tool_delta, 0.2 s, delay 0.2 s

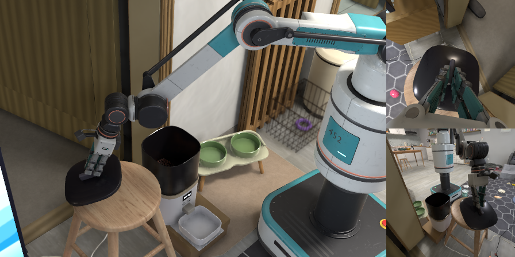R -241 1290 1202, -32 95 -5, -14 0 99, 13. Camera 1851, 4 68 74, 100 -6 0

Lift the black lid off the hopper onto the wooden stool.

R490501510500502501488
